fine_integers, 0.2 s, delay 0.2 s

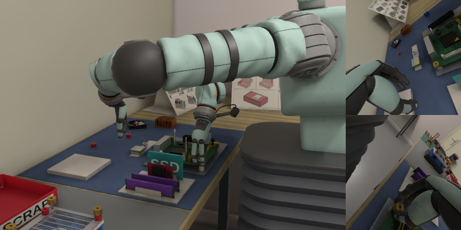R 291 20 37, -1 0 -100, 16 99 0, 7, tips 8 29 103, 21 49 105, 4 49 104. L 497 100 130, 0 0 -100, -35 94 0, 28, tips 13 -19 105, 20 -60 106, 6 -59 105. Base. Camera 82 979 449, 28 -92 -27, -96 -29 0
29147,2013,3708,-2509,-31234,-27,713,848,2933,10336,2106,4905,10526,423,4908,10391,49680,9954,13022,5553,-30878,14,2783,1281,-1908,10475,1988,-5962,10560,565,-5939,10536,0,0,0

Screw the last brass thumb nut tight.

29069,2026,3814,-6554,-30642,-46,0,1756,5227,9355,1785,3672,10011,436,4128,10003,49640,9989,13032,5555,-30878,2,2798,1309,-1838,10505,1956,-6000,10585,563,-5946,10532,3,10,0
